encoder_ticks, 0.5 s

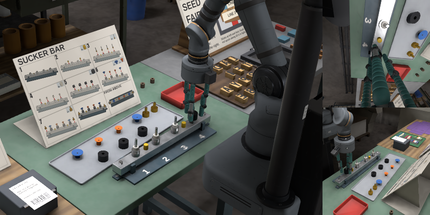R joints 57 -53 29 127 -8 28 -156, 439 -160 82, 0 -1 -100, 58 82 -1, 42. Torso joints 822. Camera -469 1064 1046, 55 -64 -53, -74 -67 5
2702,1451,2373,3494,1957,2371,272,42,822

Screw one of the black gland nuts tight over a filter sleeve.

2702,1451,2373,3494,1957,2371,271,22,822
